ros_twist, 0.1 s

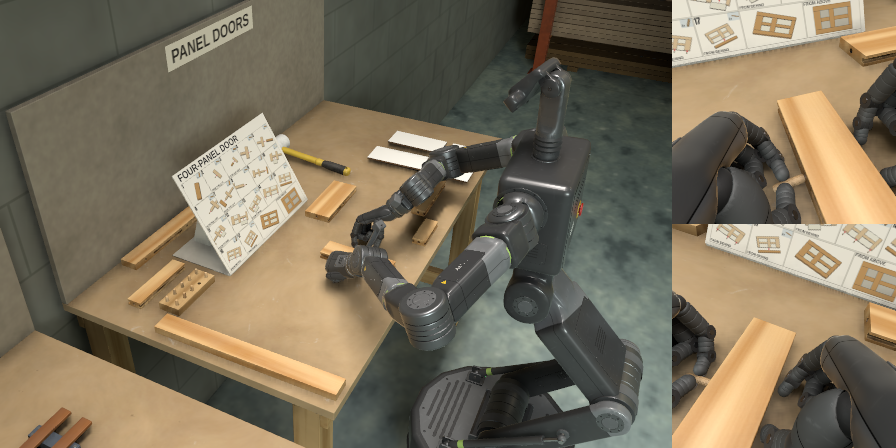R 420 127 16, 0 41 -91, 100 -2 0, 17, tips 16 24 125, 15 69 125, 7 44 74, -10 40 66, -22 39 59. L 424 216 -1, 0 -54 -84, -100 0 0, 0, tips 17 -36 107, 19 -53 108, 7 -44 64, -10 -42 58, -22 -41 52. Base. Camera -135 1474 1100, 35 -74 -57, -90 -44 1

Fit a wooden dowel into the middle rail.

right_twist: {linear: {x: 0.000, y: 0.000, z: 0.000}, angular: {x: 0.00, y: 0.00, z: 0.00}}
right_gripper: {position: 0.017}
right_thumb: {thumb_x: 0.000, thumb_y: 0.000, thumb_z: 0.000}
right_index: {index_x: 0.000, index_y: 0.000, index_z: 0.000}
right_middle: {middle_x: 0.000, middle_y: 0.000, middle_z: 0.000}
right_ring: {ring_x: 0.000, ring_y: 0.000, ring_z: 0.000}
right_little: {little_x: 0.000, little_y: 0.000, little_z: 0.000}
left_twist: {linear: {x: -0.006, y: -0.013, z: 0.001}, angular: {x: 0.00, y: 0.00, z: 0.00}}
left_gripper: {position: 0.000}
left_thumb: {thumb_x: 0.000, thumb_y: 0.000, thumb_z: 0.000}
left_index: {index_x: 0.000, index_y: 0.000, index_z: 0.000}
left_middle: {middle_x: 0.000, middle_y: 0.000, middle_z: 0.000}
left_ring: {ring_x: 0.000, ring_y: 0.000, ring_z: 0.000}
left_little: {little_x: 0.000, little_y: 0.000, little_z: 0.000}
cmd_vel: {linear: {x: 0.000, y: 0.000}, angular: {z: 0.00}}
